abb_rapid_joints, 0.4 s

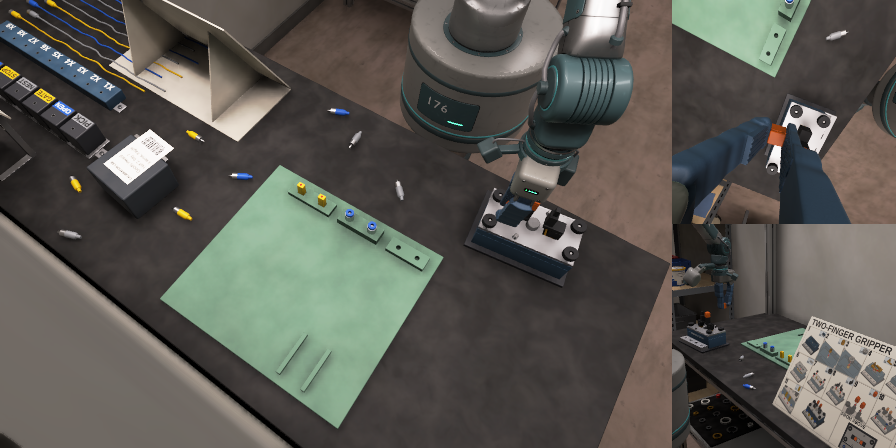R joints -26 22 109 0 48 -71, 477 222 175, -1 -1 -100, -99 -14 1, 17. Torso joints 220. Base. Camera 948 195 810, -41 -27 -87, -53 85 -1
MoveAbsJ [-26.5,22.5,109.4,-0.3,48.4,-71.4], vmax, fine, tool0;
g_MoveTo 17.2;
Set_torso [219.9];
Set_base [0.0,0.0,0.0];

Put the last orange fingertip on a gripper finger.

MoveAbsJ [-36.9,20.5,111.9,0.7,48.3,-58.7], vmax, fine, tool0;
g_MoveTo 9.1;
